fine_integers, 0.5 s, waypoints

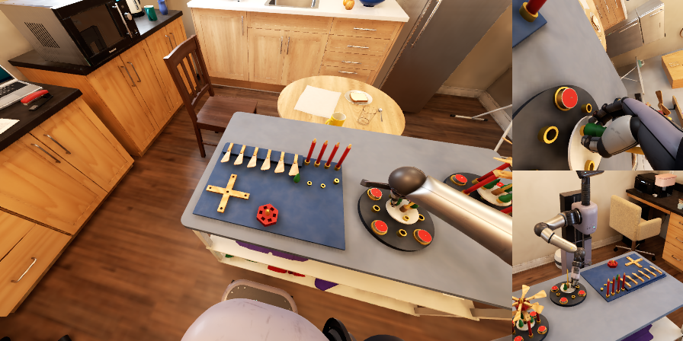R 487 -361 73, -18 -27 -95, 86 -51 -2, 18, tips 13 23 104, 20 53 105, 5 53 105, -8 36 47. Base. Camera 122 14 606, 58 14 -81, 23 -97 0
48726,-36129,7324,25733,14703,-4368,1753,1283,2264,10434,2007,5278,10507,515,5276,10520,-813,3560,4736,0,0,0

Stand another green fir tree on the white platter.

48759,-36144,7375,25733,14709,-4360,2105,1289,2027,10442,1998,5521,10527,523,5514,10555,-810,3423,4797,-1,-25,-1
